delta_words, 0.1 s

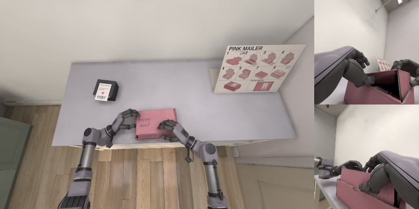R 22 717 127, -85 50 16, -25 -66 71, 43, tips 15 17 124, 23 75 126, 5 76 125, -13 77 122, -34 78 109. L -107 725 192, 95 26 15, -8 70 -71, 37, tips 19 -24 124, 23 -75 125, 5 -76 125, -13 -76 122, -34 -76 110. Base. Camera 1605, 0 93 36, 100 0 0

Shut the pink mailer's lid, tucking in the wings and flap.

R right 3 down 5 near 3 tipnear 1 cw 1 close 2t501502500i500500500m500500500r500495499l501495500 L down 11 near 6 tipaway 0 open 26t485526497i500499500m500500500r500500499l500500500 B500500500
